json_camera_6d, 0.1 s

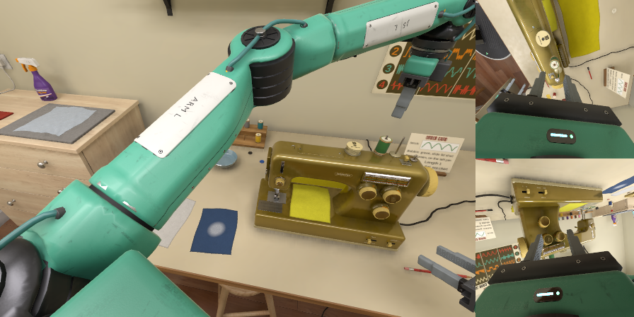R 424 213 488, -34 -23 91, -93 22 -30, 50. L 386 -118 537, 1 78 63, 66 -48 58, 38. Base. Head 36 39. Camera 662, 0 -78 -63
{"right": {"position": [0.424, 0.213, 0.488], "rotation": [0.133, 0.949, 0.285, -0.929, 0.219, -0.297], "gripper": 0.050}, "left": {"position": [0.386, -0.118, 0.537], "rotation": [-0.753, -0.406, 0.518, 0.658, -0.480, 0.581], "gripper": 0.038}, "base": [0.000, 0.000, 0.000], "head": [0.630, 0.681]}

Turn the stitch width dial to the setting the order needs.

{"right": {"position": [0.412, 0.201, 0.535], "rotation": [-0.184, 0.906, 0.382, -0.967, -0.098, -0.235], "gripper": 0.050}, "left": {"position": [0.386, -0.118, 0.537], "rotation": [-0.753, -0.405, 0.519, 0.658, -0.478, 0.582], "gripper": 0.038}, "base": [0.000, 0.000, 0.000], "head": [0.629, 0.681]}
